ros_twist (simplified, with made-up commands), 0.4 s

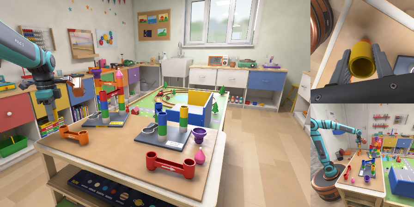R 326 478 878, 0 0 -100, 44 90 0, 34. Camera 221 -291 1151, 63 71 -33, 75 -67 -2

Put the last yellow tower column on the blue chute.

twist: {linear: {x: 0.163, y: -0.160, z: 0.081}, angular: {x: 0.01, y: 0.00, z: 0.69}}
gripper: {position: 0.024}
